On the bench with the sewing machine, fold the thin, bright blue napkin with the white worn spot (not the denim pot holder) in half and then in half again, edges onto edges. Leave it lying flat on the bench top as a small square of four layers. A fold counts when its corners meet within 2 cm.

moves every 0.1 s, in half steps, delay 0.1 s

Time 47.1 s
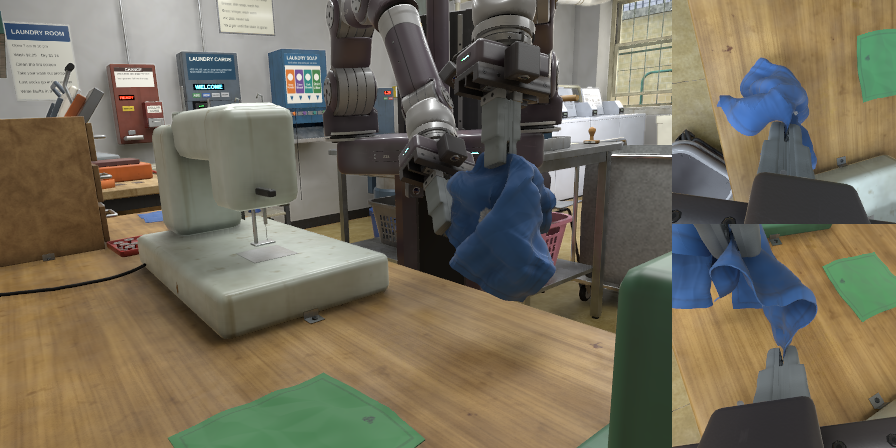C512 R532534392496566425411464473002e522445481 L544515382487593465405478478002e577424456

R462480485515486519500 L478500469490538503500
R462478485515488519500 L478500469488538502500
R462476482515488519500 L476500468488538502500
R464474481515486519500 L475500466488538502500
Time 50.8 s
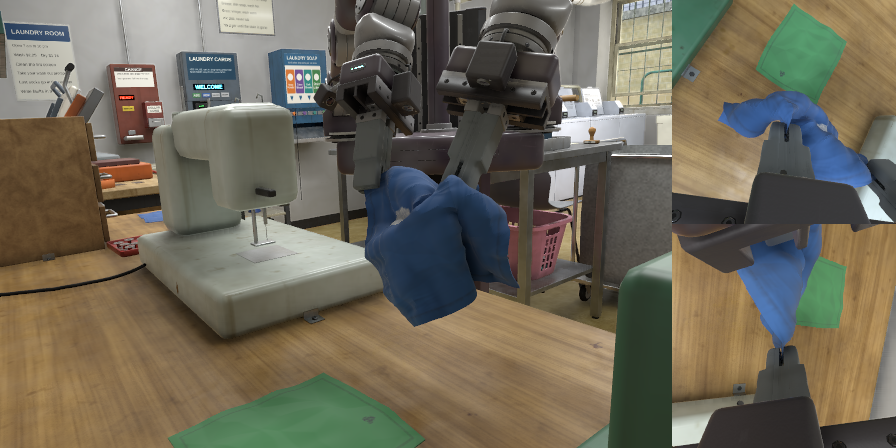C512 R508517372484585450450450430002e513436464 L525517355456584470421479557002e574450435

R516548523502502506500 L517550525514506489500
R521550532501502504500 L524552532515508487500
R526546541498500504500 L530548543515508487500
R528542544495500504500 L532544546515506487500
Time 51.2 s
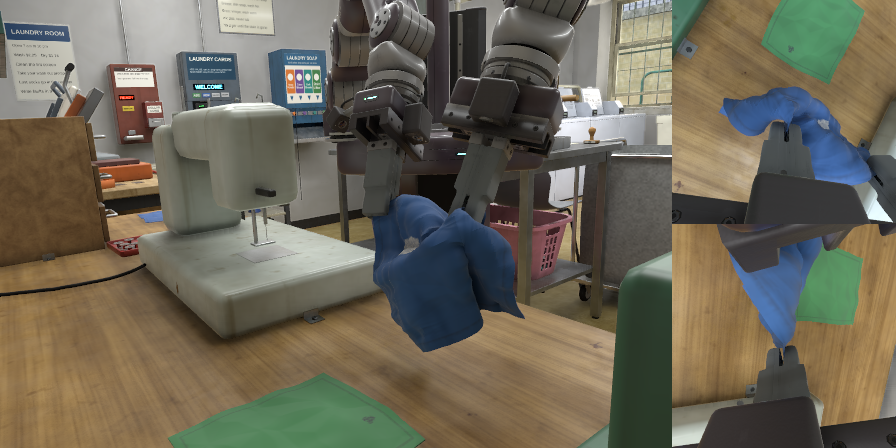C512 R511527376481586452450449430002e515438462 L529527359461590479422480559002e574454434

R528540544495500504500 L532544546515504487500
R529544541495500504500 L531546544514504489500
R527546540 L527548543514504489500
R527546540494500502500 L526550541514502489500
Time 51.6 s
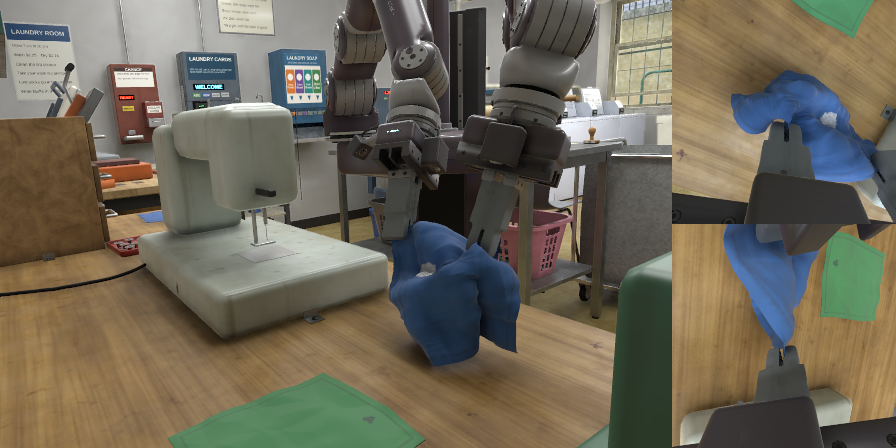C512 R517536385479584450452446431002e520439463 L535537368468594490422480559002e575454434

R526548538494500502500 L526550541515502490500
R526548538494500502500 L527550540514502491500
R525550537496500501500 L525552537514502491500
R524550532496500501500 L522552534511502491500
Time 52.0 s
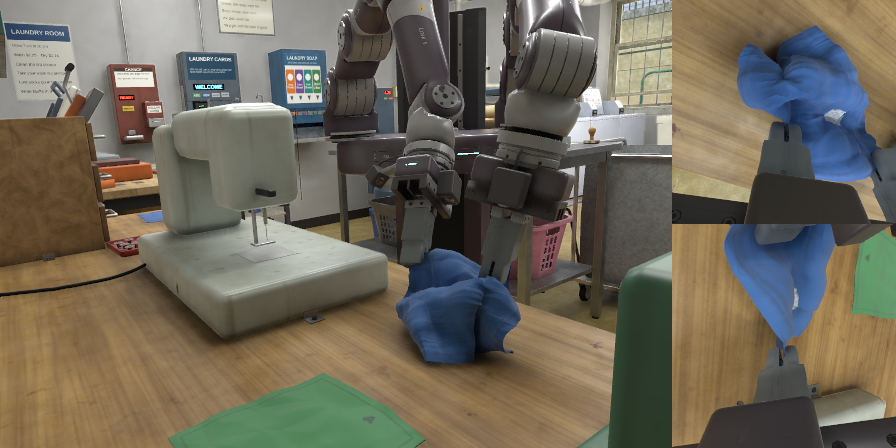C512 R523547393477582447453443432002e526442463 L541548376475597501422479559002e575457433

R519544526 L517544527508502494500
R515532521498500501500 L514532520506502495500
R507516515 L507516512
L501504504
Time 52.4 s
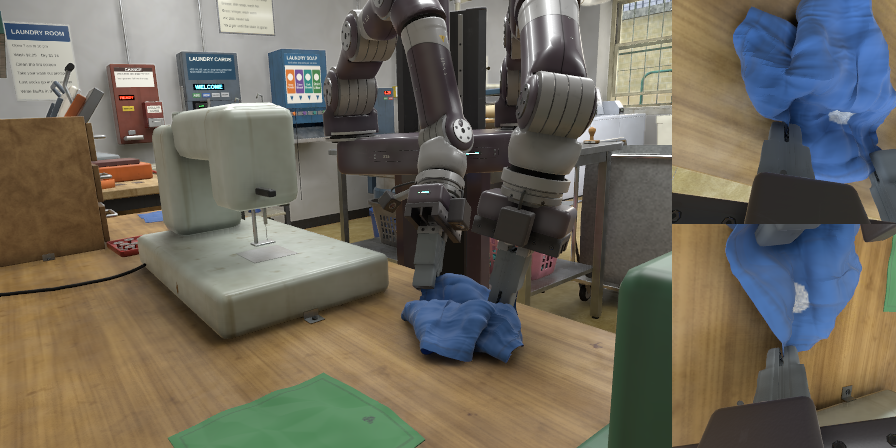C512 R527556399476581446453442434002e530448462 L545557381480598508421479558002e575462432

hold
R498498501
hold
hold
R500498503499500498526
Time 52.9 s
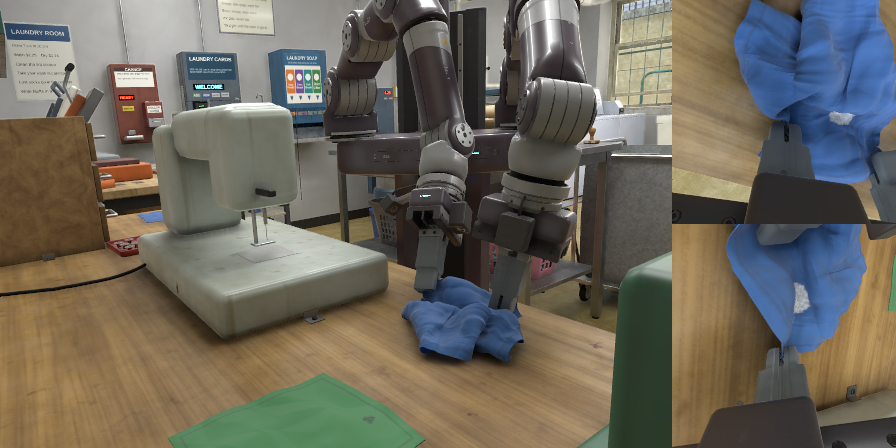C512 R527557400476581446453442434002e531449462 L545558382480598508421479558002e575462431

hold
hold
hold
R502490506
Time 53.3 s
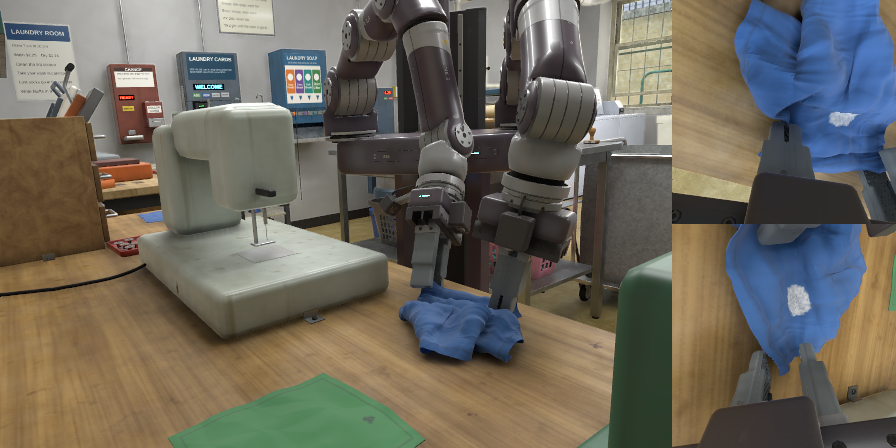C512 R527557400477581446453442434028e531449462 L545558382480598508421479558002e575462431

R505478516 L500498503499500498500
R506470521503500497500 L500498503498500494500
R500472518511500494500 L500498503496500493500
R492478512517500489500 L498500501497500490500
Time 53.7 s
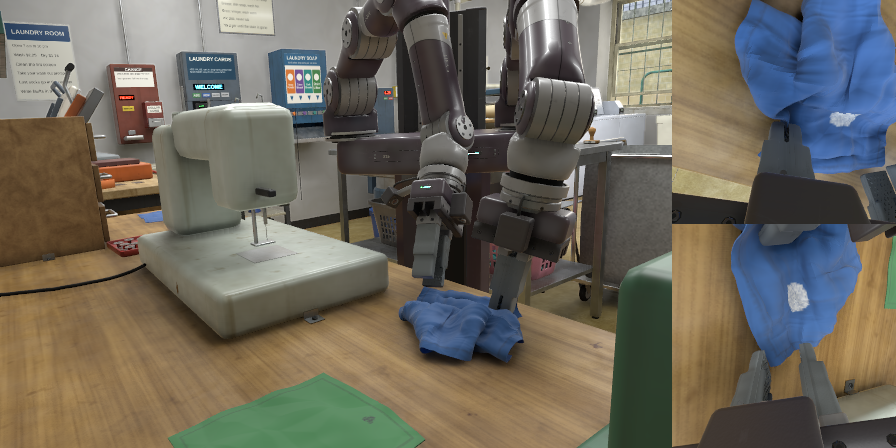C512 R528555402477581446453442434028e531445464 L545558382481598508421480558002e574462432

R488488507523500484500 L498500501497498490500
R487492506526500481500 L500500503497498490500
R490494503523500481500 L500500503495500491500
R491492502522500482500 L500500503495500491500
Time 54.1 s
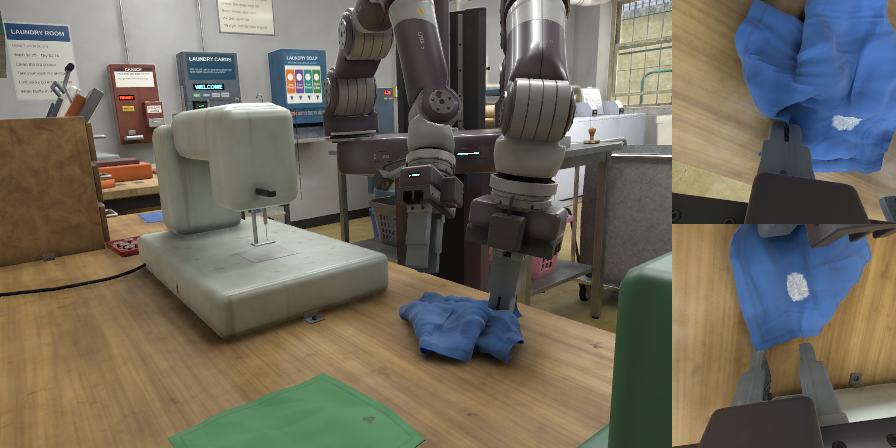C512 R527551403484589457448456427028e525440464 L545558382488599506420487558002e572462432

R491492505522500482500 L500500503495500491500
R491492505525500480500 L500504503495500491500
R494490502525498477500 L500506503496500493500
R496488501525498477500 L500506503495500494500
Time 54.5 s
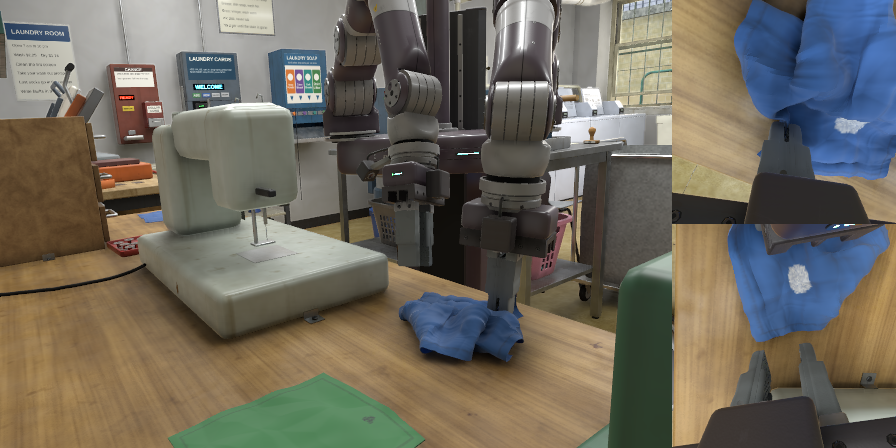C512 R524549403497596473443476422028e518439462 L545559382495600502419495558002e570462433

R496488501522498479500 L500504500496500495500
R494490502517498483500 L501502502496500495500
R497492503510500490500
R500496503505500496500 L500500503
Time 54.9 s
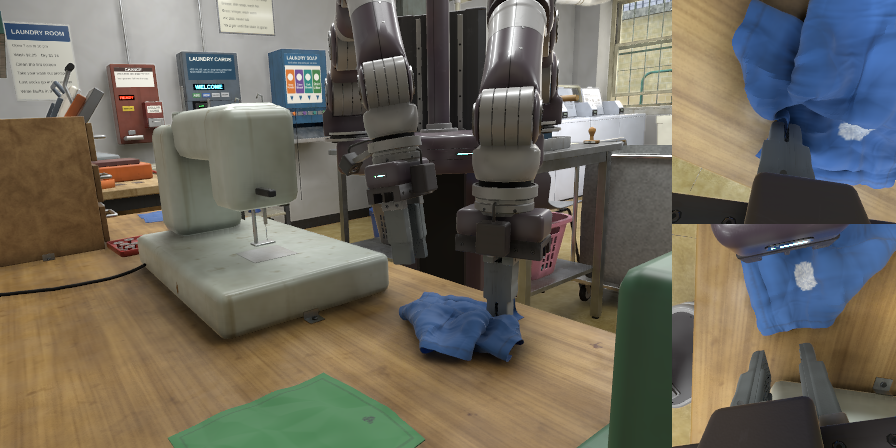C512 R522547402511599489442497419028e512442460 L545560382499600499419499558002e568462434

hold
hold
hold
L501502502
L501504502
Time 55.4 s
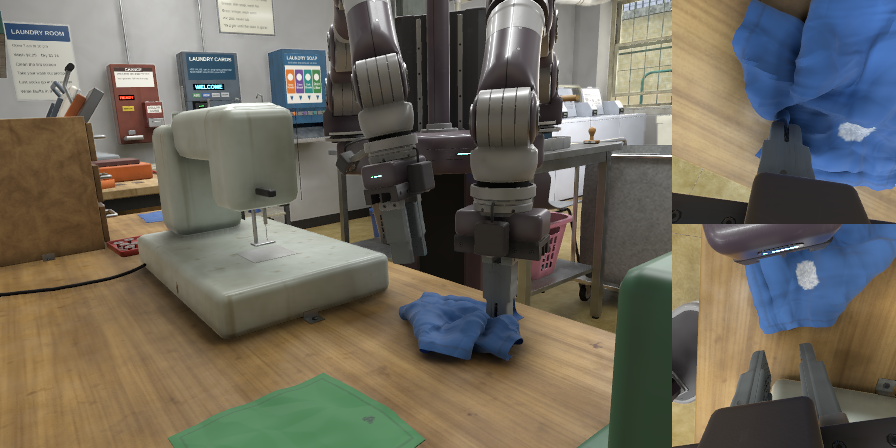C512 R522546402513599491442500419028e512443460 L545561382499600499419500558002e568462434

hold
L500502503
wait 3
L500504503
hold
hold
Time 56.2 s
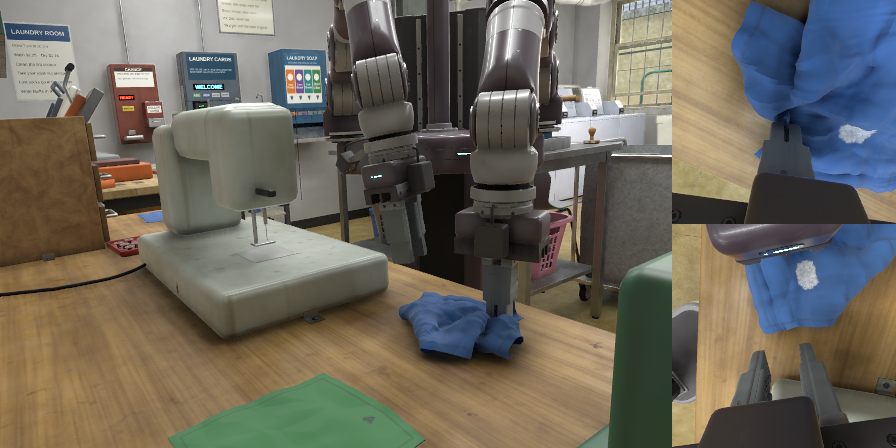C512 R522546402513599491442500419028e512443460 L545561382499600499419500558002e568463434

L503504503500500500540
L503502503500500500540
L500500503500500500538
hold
L501500502
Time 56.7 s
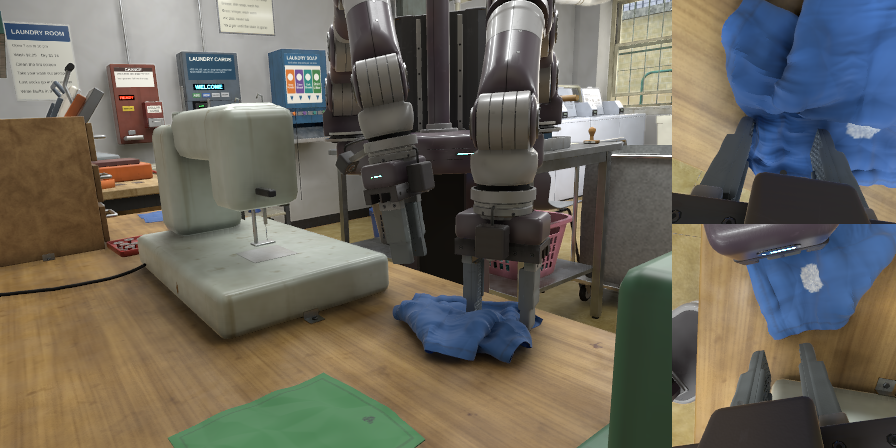C512 R522546402513599491442500419028e512443460 L545562382499600499419500558051e568463434

L509502495
L518502488
L524502485
L524504485503500500500
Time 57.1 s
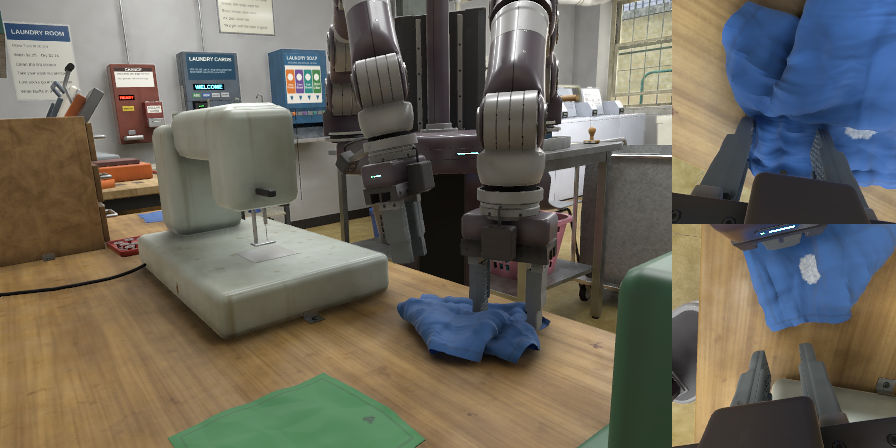C512 R522546402513599491442500419028e512442460 L547562380499600499419500558051e569463433

L516504492
hold
L501504502500500500500
hold
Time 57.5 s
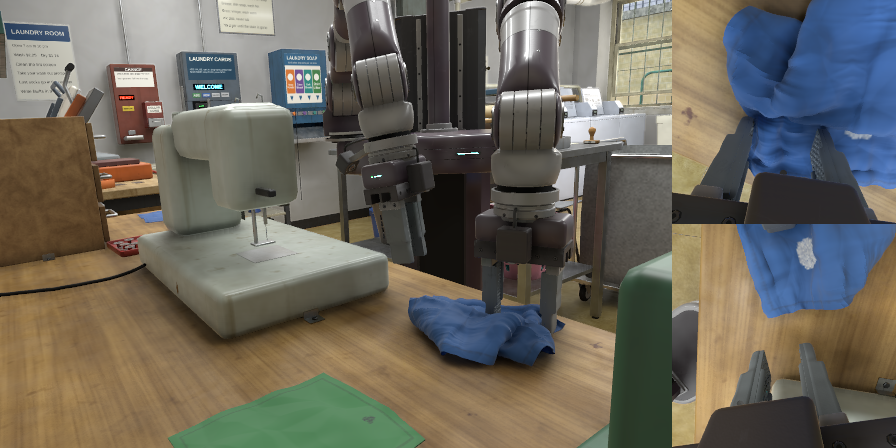C512 R522546402513599491442500419028e512443460 L550562378499600500419500558051e571465432

L501502502
L501486502
L501466502500502500500
L501456502500508500500
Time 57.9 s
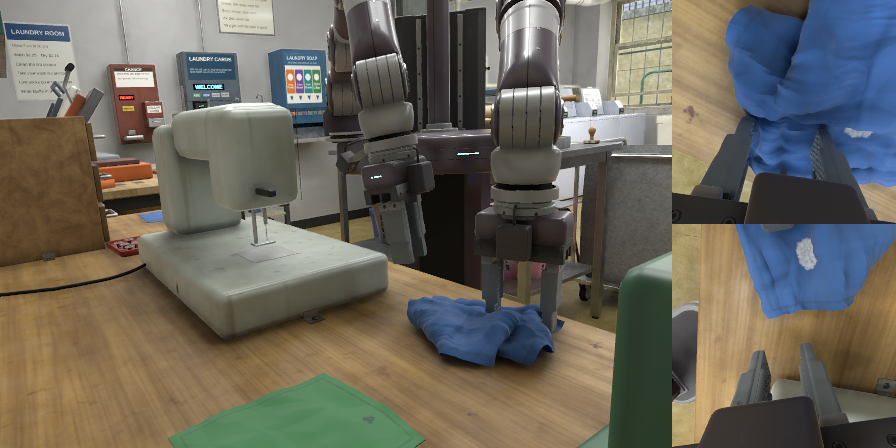C512 R522546402513599491442500419028e512443460 L550560378500600500419500558051e571464432

L503458503500516500500
L504472499500528500500
L505484496500540497500
L506492495500550497500
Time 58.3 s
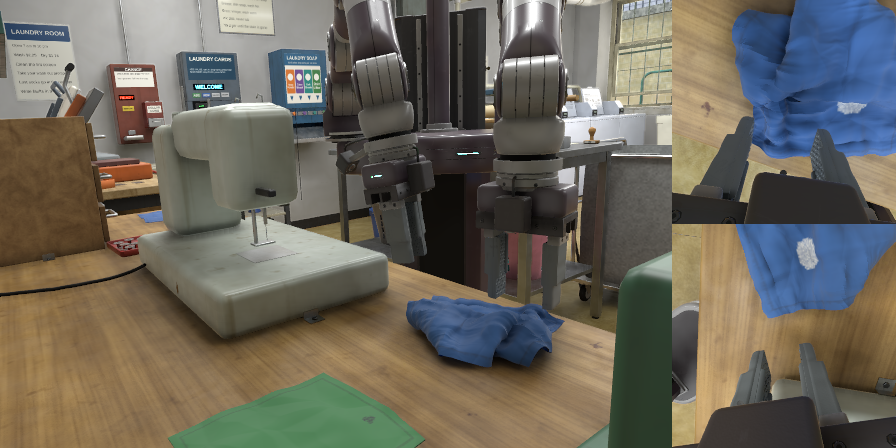C512 R522546402513599491442500419028e512442460 L551553378500600500429500570051e572459433

L505492496500558497500
L507492496499560496500
L507490496499560496500
L506490495500560497500
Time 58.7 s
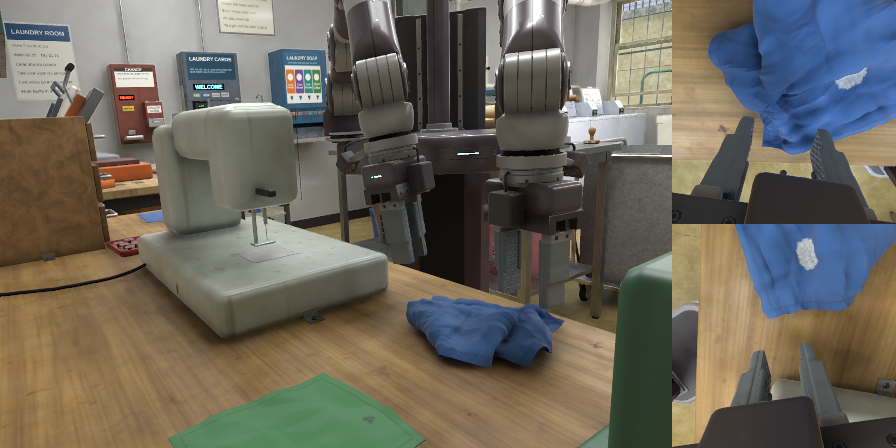C512 R522546402513599491442500419028e512442460 L552552376502600499464501593051e572459433

L506492495500560497500
L505494496499560496500
L505492496499560496500
L506490495500560497500
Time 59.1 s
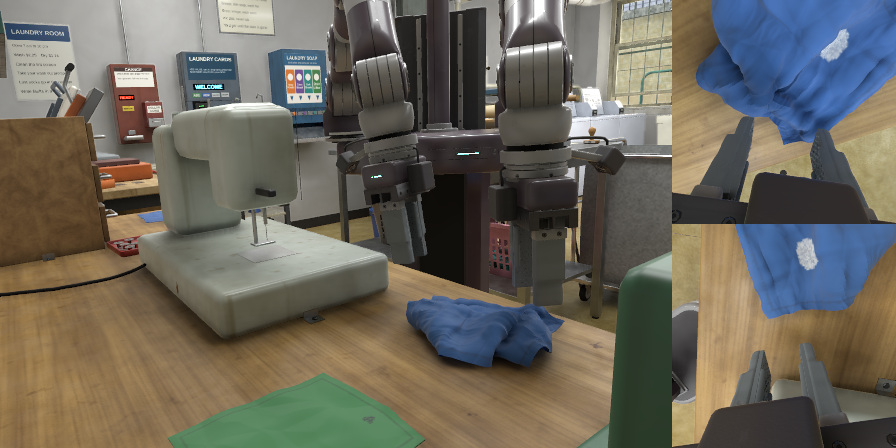C512 R522546402513599491442500419028e512442460 L553550375504600498507501600051e572459433

L507490496500560497500
L507492496500556497500
L505494496497552497500
L503494497499540498500
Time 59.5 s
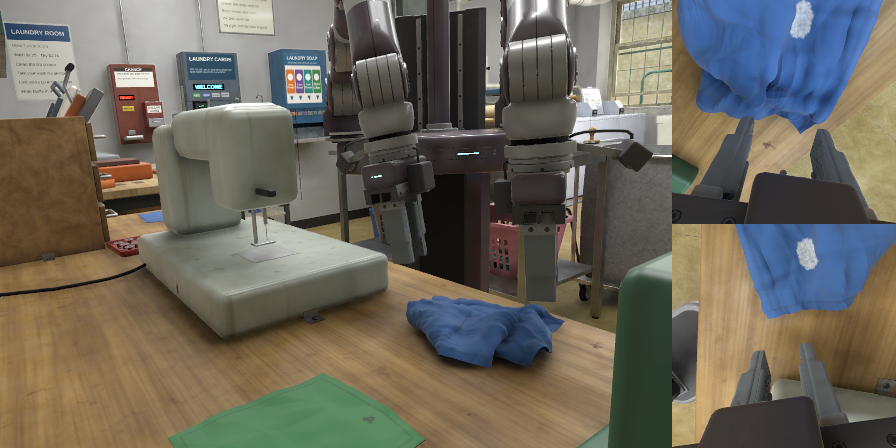C512 R522546402513599491442500419028e512442460 L555549374505600497548500588051e573458433

L503494500499528498500
L503494500499516498500
hold
hold
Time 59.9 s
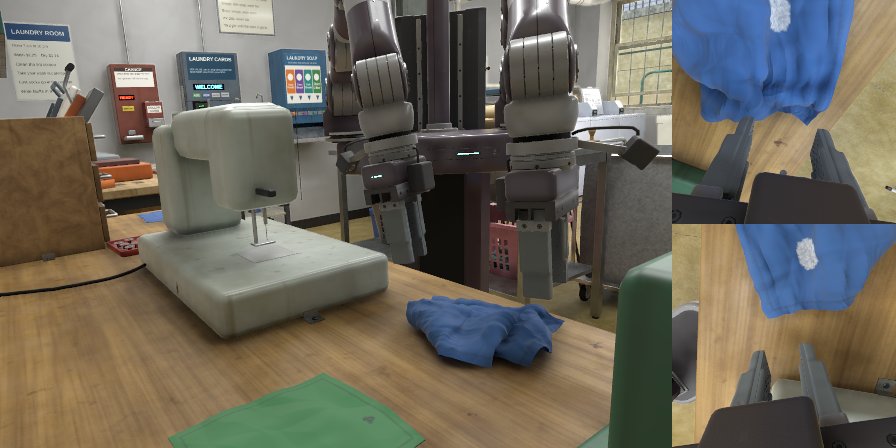C512 R522546402513599491442500419028e512442460 L555548373505600495563500578051e573457433

R511508494503500503506 L499504508501498502493
R523516484502500506500 L500512516503498503500
R532522479504500507500 L501516520504496505500
R532522479505500509500 L501516520504496505493
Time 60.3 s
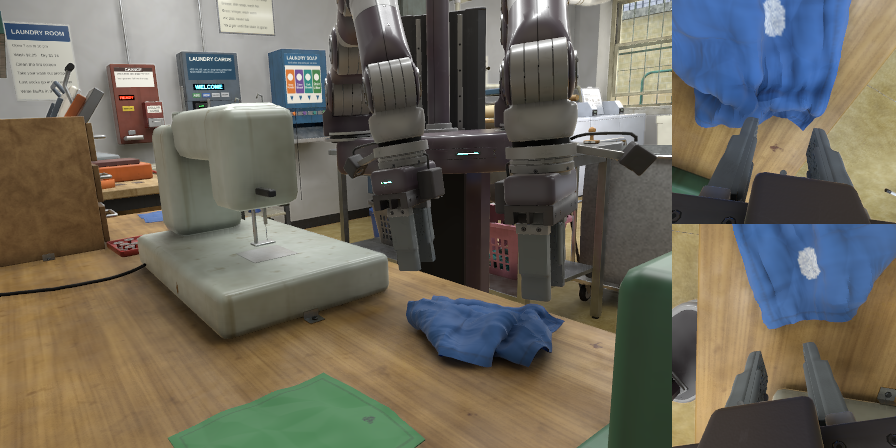C512 R525549400510599492442500419034e514445458 L555550375504600496562500578044e573457433

R529520482505500506500 L500514518504498505500
R526516484504500505500 L500510516503498503493
R515508490
hold
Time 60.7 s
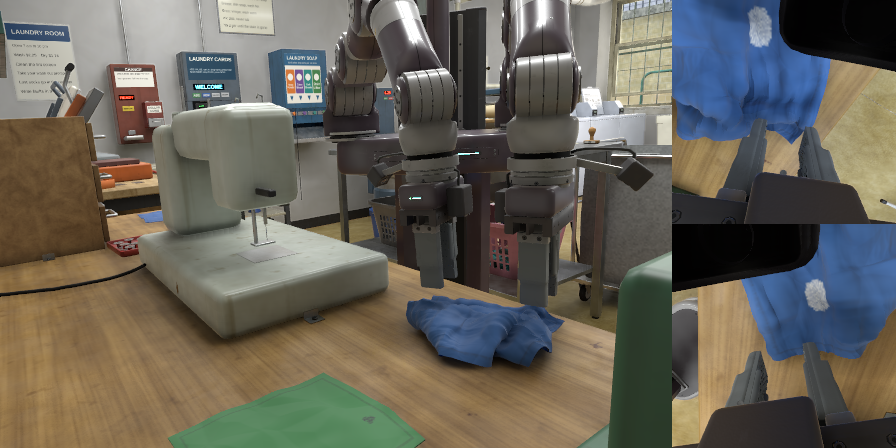C512 R531553396506600496442500419034e519454455 L555553378501600499561500579030e574457434

R500498503 L500498503
hold
R498500501 L500502503
R499514498 L500514497500498500500
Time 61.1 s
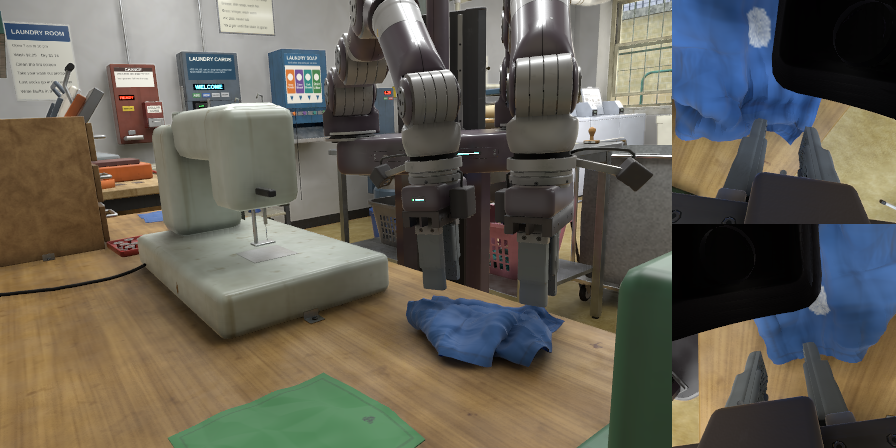C512 R532553396506600496442500419034e519455454 L555553378501600499561500580030e574457434

R499528496 L498528494500496500500
R496534493498502501500 L495534497500496500500
R494530492 L494532502
R495516497 L495518504
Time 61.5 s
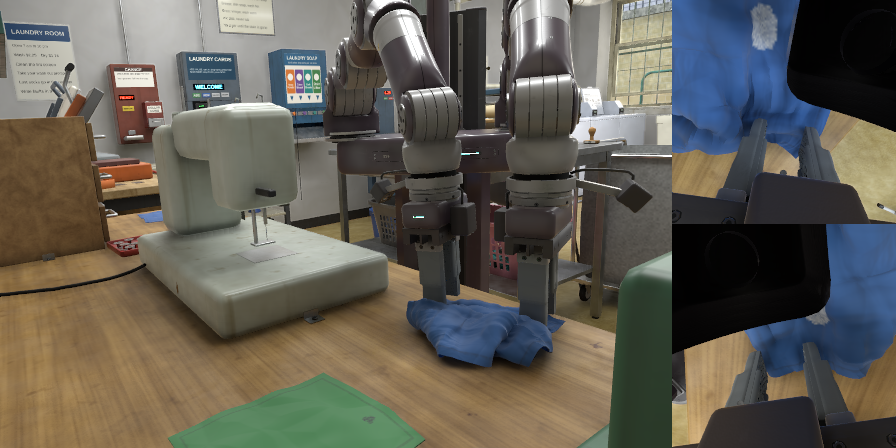C512 R531559394505600496441500419034e519460453 L554559377501600500559500581030e573462432

L498504504500500500497
R500498503 L498498504500500500496
L500498503500500500509
hold
